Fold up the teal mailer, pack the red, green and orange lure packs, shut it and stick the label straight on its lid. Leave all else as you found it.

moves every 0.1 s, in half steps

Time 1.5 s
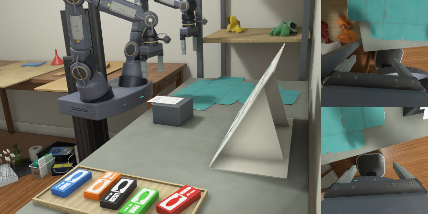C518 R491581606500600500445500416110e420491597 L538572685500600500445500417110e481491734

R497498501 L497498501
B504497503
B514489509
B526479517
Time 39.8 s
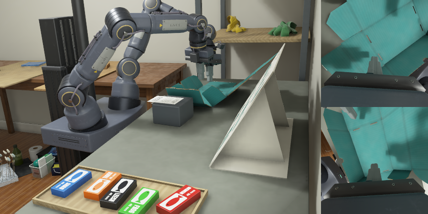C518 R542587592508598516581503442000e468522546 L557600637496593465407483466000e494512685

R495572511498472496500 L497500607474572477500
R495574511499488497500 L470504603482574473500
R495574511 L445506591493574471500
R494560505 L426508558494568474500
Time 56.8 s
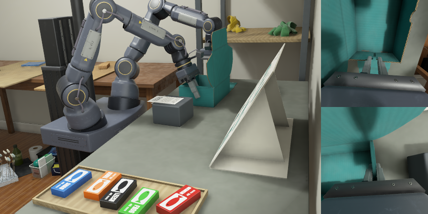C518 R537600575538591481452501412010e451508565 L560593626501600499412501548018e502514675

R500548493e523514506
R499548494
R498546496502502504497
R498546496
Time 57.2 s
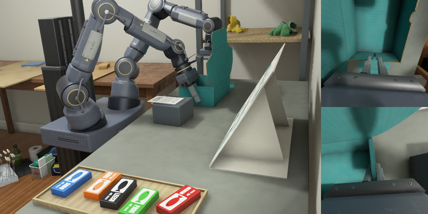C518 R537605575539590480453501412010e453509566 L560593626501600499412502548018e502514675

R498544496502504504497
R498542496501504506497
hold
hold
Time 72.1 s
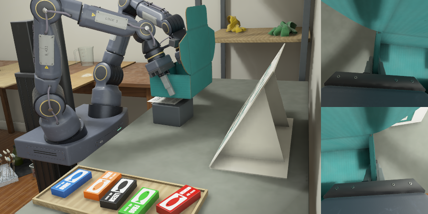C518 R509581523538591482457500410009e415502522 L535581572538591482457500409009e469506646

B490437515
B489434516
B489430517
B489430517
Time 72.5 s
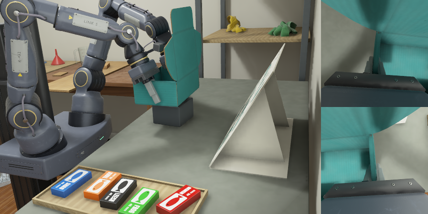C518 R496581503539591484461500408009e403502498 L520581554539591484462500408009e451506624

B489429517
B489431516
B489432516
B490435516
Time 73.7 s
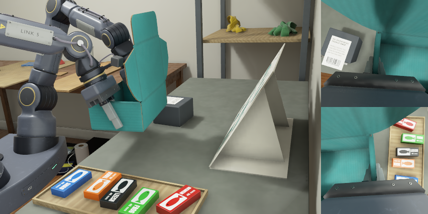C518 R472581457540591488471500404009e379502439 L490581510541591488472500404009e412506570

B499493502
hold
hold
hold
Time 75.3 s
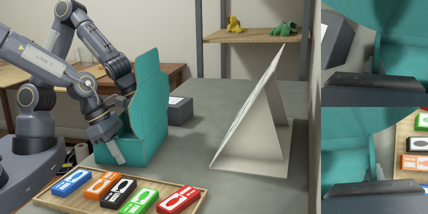C518 R472607456539591488471500404009e390505443 L489606509540591488472500404009e421509563

L498498499
hold
hold
hold
L498498499500500500500
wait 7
L498498499500500500510
L498498499500500500508
hold
hold
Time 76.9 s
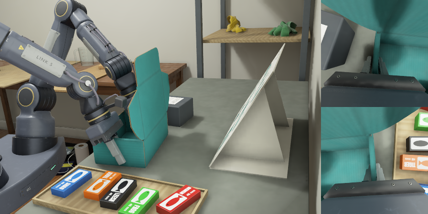C518 R471607456539591488471500404009e390505443 L489606509540591488472500404019e421509563

L499498502500500500505
L496478502499498497500
L493452503499498497513
L485424504
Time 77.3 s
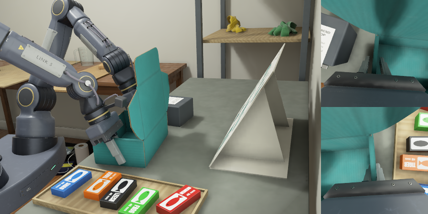C518 R471607456540591488472500404009e390505443 L488599509541591488472500404030e418508565

L480406508499496502500
L487418515493476514500
L501436523485454529500
L512456528481444535500
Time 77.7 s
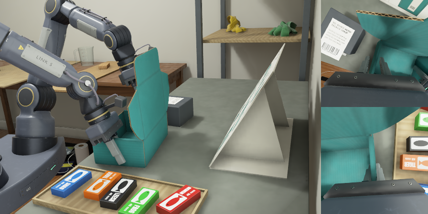C518 R471607456540591488472500404009e390505443 L487584513533594489490492401030e411506568

L517462531480440537500
L524468536481438538500
L530476535482440536500
L536482536483440535500
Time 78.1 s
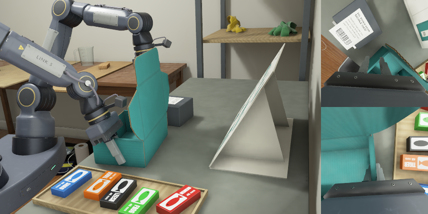C518 R471607456539591488472500404009e390505443 L492578520511598485539482410030e418508567

L537486535487440533500
L543488529491438530500
L546490522492438529507
L551494511491438528500
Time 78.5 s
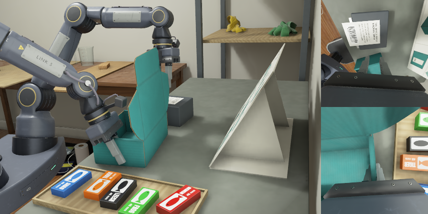C518 R471607456539591488472500404009e390505443 L503575527495597477582491443030e429514564

L552496499489442526515
L552496492490454522500
L552498487492470512507
L548498480494486505500
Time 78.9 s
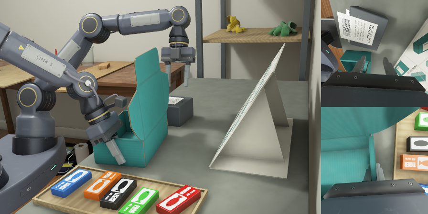C518 R471607456539591488472500404009e390505443 L513574525490594469595500469052e442524559

L542500473493496503504
L520502463486500503500
L496504456481500504500
L479502474486500503500
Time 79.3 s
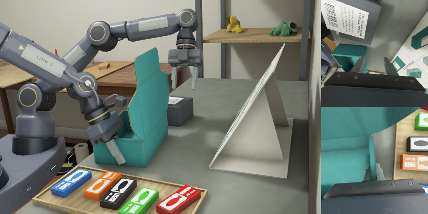C518 R471607456540591489472500404009e390505443 L518575517487590459596500471056e449531556

L471500492
L465498505497500501500
L461498505494500501503
L455496496491500503503
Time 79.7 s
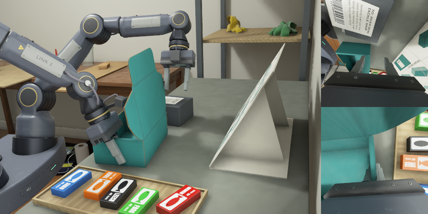C518 R471607456540591489472500404009e390505443 L510575518487588455596500471056e443525560

L450494485484500506506e469478535
L450488471478500507500
R499502497 L454484461472500510500
L457478449466502511500
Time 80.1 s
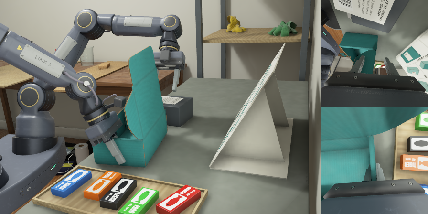C518 R471607456540591490472502404009e389505442 L502574512483580443596500471059e437521567

L463474448463502511487
L470474445462502513500
L480478445461506514462
L492490448468506512500
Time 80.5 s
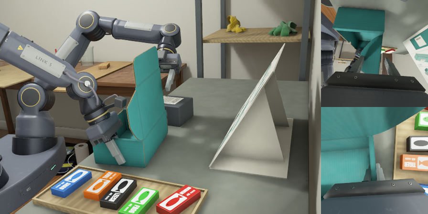C518 R471607456540591489471501404009e390505442 L495569500473557422595501467055e437522570

L501498460478502507460
L506500470488498504461
R500502500498498499508 L510500482496498499490
L506502492498500496480
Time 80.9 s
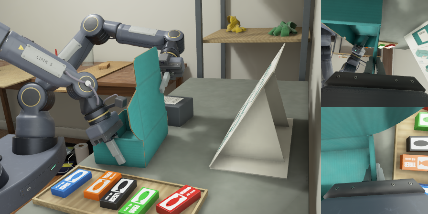C518 R472607456539591489471501404009e390505443 L497569494472550418595500468010e441526570

L500504500498500492500
L499504502
hold
hold
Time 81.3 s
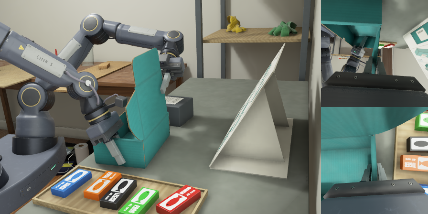C518 R472607456540591489472500404017e390505443 L498569495474550418595496468009e441526570

hold
hold
hold
R496476499499500497507
R490446500499500497513
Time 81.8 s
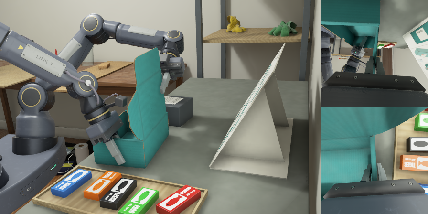C518 R471605456540591489472500404017e389504442 L498569495474550418594496468007e441526570

R485418504
R477404499 L496500499500500500500
R463420462
R452444421 L498500499
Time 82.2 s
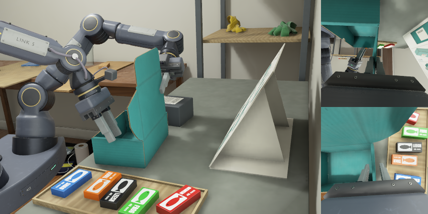C518 R466587454541591489472501404030e375501435 L498569495474550418594495467007e440525570

R454468393501502503500
R465486384501504506527
R486498379502506511500
R509504385505508513538
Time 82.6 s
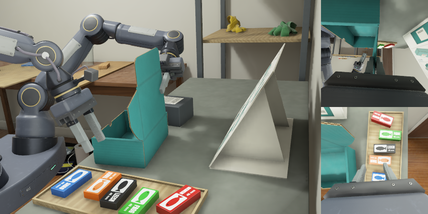C518 R460583429537592489470501405057e365502427 L498569495474550418594496467007e441526570

R550512409504510515500
R587518433504510515536
R609522454504508515500
R611522462505508513514
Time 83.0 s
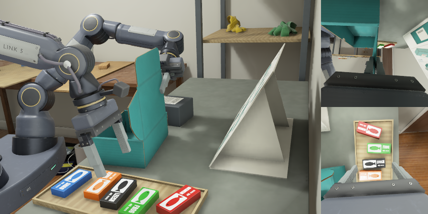C518 R476587413525596491463501407107e387507428 L498569494474550418594496468007e441526570

R604520469504508512500
R592518471503506509500
R575514476502504504500
R557508481
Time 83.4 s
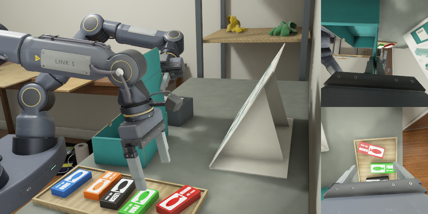C518 R496591407516598493459500409110e411521428 L498569494474550418594496468007e441526570

R540504488
R523502494
R509500497
hold
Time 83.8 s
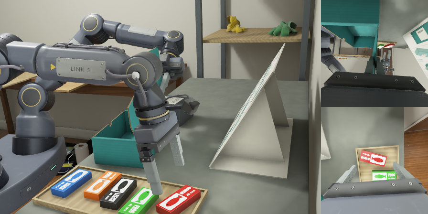C518 R503592405517598493459500409110e416526427 L498569494474550418594496467007e440525570

hold
hold
hold
R508508498498516499500
R516520494498532499500
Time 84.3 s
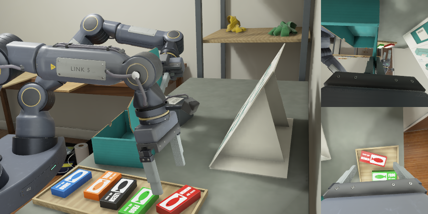C518 R503592405517598491455500411110e417527428 L498569494474550417594495467007e441526570

R518528495498538499500
R513528495499536497500
R509530497499528497500
R502530497498518499500
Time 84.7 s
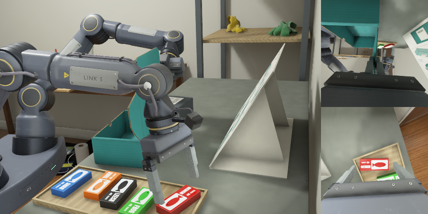C518 R507599404515598487434500425110e422532430 L498569494474550418594496467007e441526570

R501528498
R498526499
R498518499
R497510501
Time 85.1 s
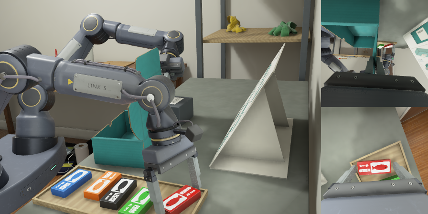C518 R507604404515598486431500428110e423533431 L498569494474550418594496467007e441526570

R497504501
hold
hold
R498498499500500500486
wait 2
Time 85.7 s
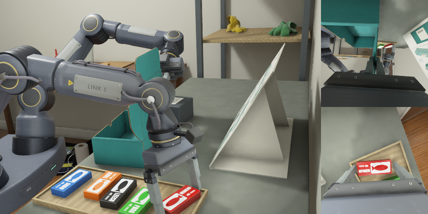C518 R507605404515598486431500428110e423533431 L498569494474550418594495467007e441526570

hold
hold
hold
hold
R497498501500500500497
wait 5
R497498501
hold
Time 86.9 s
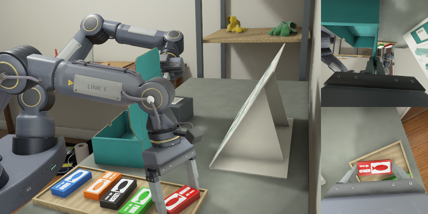C518 R507605404515598486431500427098e423533431 L498569494474550417594495467007e441526570

hold
R485442504
R467392509
R432394521501492498500
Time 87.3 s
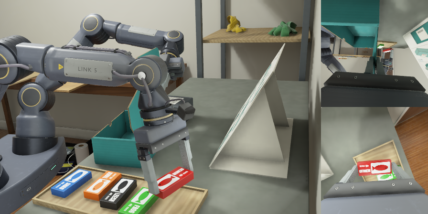C518 R502591405515598486432500427098e419528431 L498569494474550417594495467007e441526570

R399432530500482500500
R380460537500476500500
R370474542500474500500
R370484542501476503500
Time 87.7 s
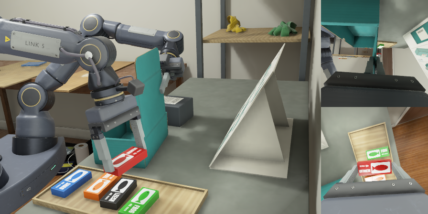C518 R476583413518598489445500416098e394509431 L498569495474550417594496467007e441526570

R373484551501474503500
R410488579500474500500
R448492608500474500500
R487496625501476503500
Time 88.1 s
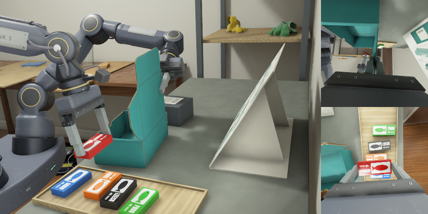C518 R460581429520598492461500408098e373502429 L498569495474550417594495467007e441526570

R514498631501478503500
R534500635502486501500
R543500631
R548502625500498500500
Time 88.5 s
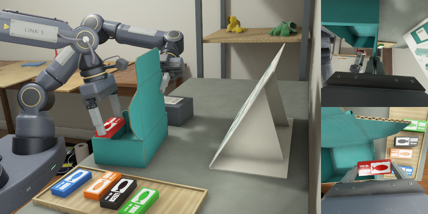C518 R467581460520598494470500404098e382503438 L498569494474550418594496468007e441526570

R546508617
R537532591
R526558561
R513570531
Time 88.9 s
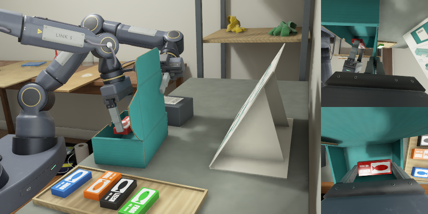C518 R474588477519598493471499404098e394507450 L498569495474550417594496468007e441526570

R503568509
R500558500
R499544497
R497530498
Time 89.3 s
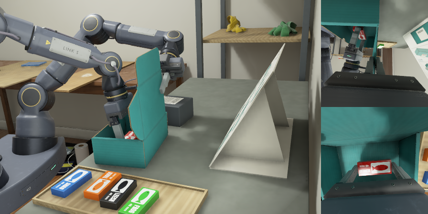C518 R475602478520598494471500404098e399509453 L498569495474550417594496467007e441526570

R498518499
R498518499
R499522497500500500509
R499516497
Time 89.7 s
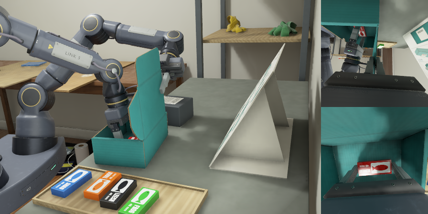C518 R475606478520598494471500404098e401510453 L498569495474550417594496467007e441526570

R498504499
hold
hold
hold
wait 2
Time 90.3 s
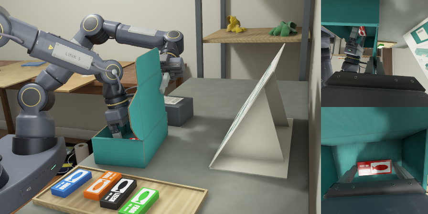C518 R475606478520598494471500404107e401510453 L498569495474550417594496467007e441526570

R492468502
R484432501
R481400492
R479388474
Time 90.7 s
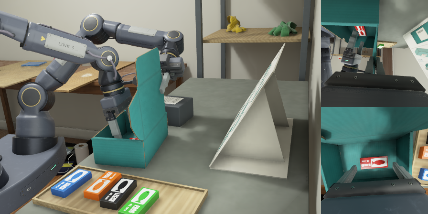C518 R473593478520598494471500404107e395507451 L498569495474550417594495467007e441526570

R470420434500502500500
R462462396499504497500
R458488374498504496500
R458498370498506496500
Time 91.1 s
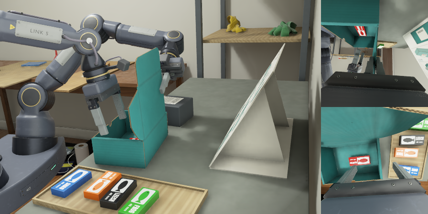C518 R466582458522597493469500405107e382502439 L498569495474550417594496467007e441526570

R462502368499506494500
R470502370497506493503
R482506371496508495500
R498510372496508495500
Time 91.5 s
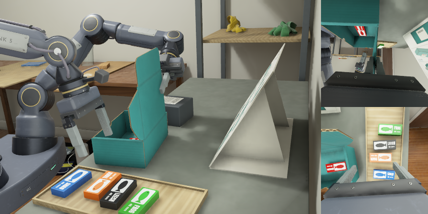C518 R460583430525596491465500406110e371502429 L498569495474550417594495467007e441526570

R527520393497506493500
R554530421497504493500
R562530445
R550524466498502499500
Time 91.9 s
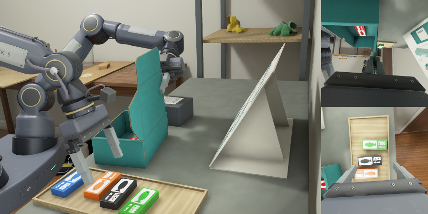C518 R469589411528595489462500408110e380505427 L498569495474550417594496467007e441526570

R534516479
R522510489
R511504495
R503500499
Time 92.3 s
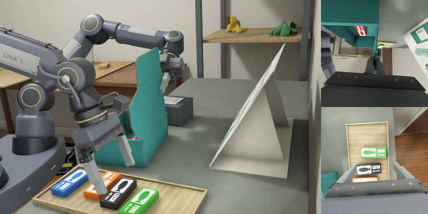C518 R475592408528595488461500408110e386507427 L498569495474550417594496467007e441526570

hold
hold
R527508489495506487500e517502511
R553522476488512475500
R553540476486512474500
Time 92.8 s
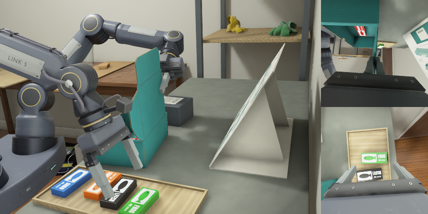C518 R479593406534593485458500409110e389507429 L498569495474550417594495467007e441526570

R541550482490510479500
R521544490495506487500
R505530496
R498518499
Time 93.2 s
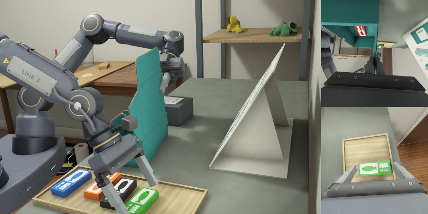C518 R486603403544587477453500412110e396510431 L498569495474550417594496467007e441526570

R498510499
hold
R497500501
R497498501500500500485
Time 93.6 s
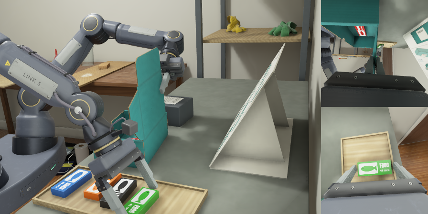C518 R486605403544587477453500412110e396510431 L498569495474550417594496467007e441526570

hold
hold
hold
hold
hold
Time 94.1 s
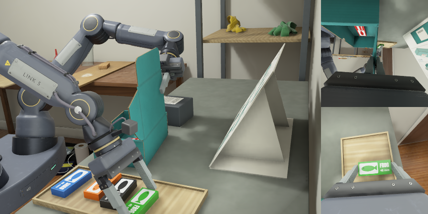C518 R486604403544587477453500412098e396510431 L498569495474550417594496467007e441526570

hold
hold
R480448508
R457400517
R430394532500496500500
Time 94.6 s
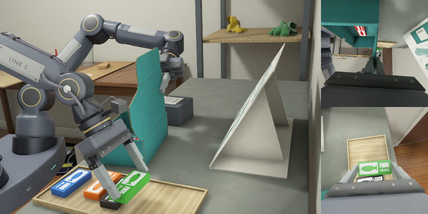C518 R482594405545586477453501412098e388506431 L498569495474550417594496467007e441526570

R410422547499490502500
R403450564499488502500
R406470581500488500500
R438484605502488501500
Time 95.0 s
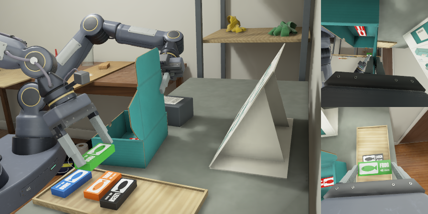C518 R461581421547586481461500408098e363501428 L498569495474550417594495467007e441526570

R477492622502488501500
R506498630499488502500
R523500630499490502500
R536500629500492500500
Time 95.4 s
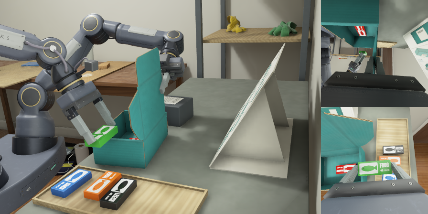C518 R463581448547587484469500405098e365500432 L498569494474550417594496468007e441526570

R546500628501494498500
R552502618500496500500
R559510613
R559532577
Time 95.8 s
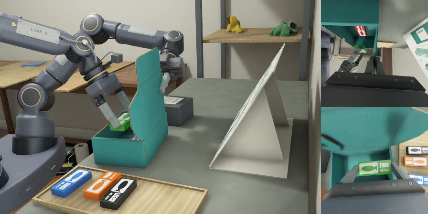C518 R475583473547587485471499404098e380501448 L498569494474550417594496468007e441526570

R559556538
R552566509
R537564492
R522556489
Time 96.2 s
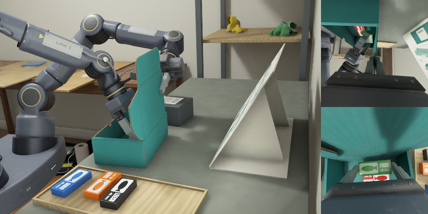C518 R485597475547587485471499404098e394506457 L498569494474550417594496468007e441526570

R513544492
R506530495
R502520497
R501518498
